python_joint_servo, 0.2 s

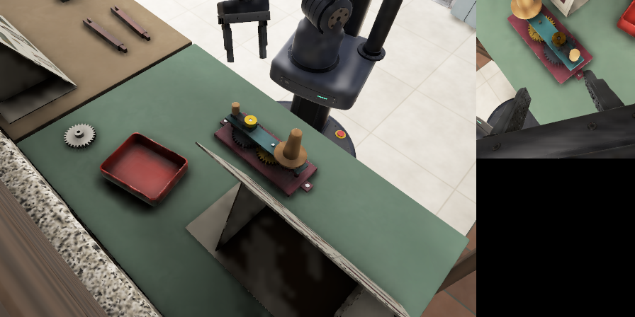R joints 36 3 111 40 64 75, 387 -80 174, 44 39 -81, 76 -64 10, 72. Torso joints 417. Base. Camera 1043 220 761, -53 -24 -81, -48 87 6
arm.servo_j([0.630, 0.055, 1.937, 0.693, 1.113, 1.306])
arm.gripper.move(0.072)
torso.move(0.417)
base.move(0.000, 0.000, 0.000)

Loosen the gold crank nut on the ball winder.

arm.servo_j([0.438, 0.092, 1.846, 0.506, 1.062, 1.585])
arm.gripper.move(0.043)
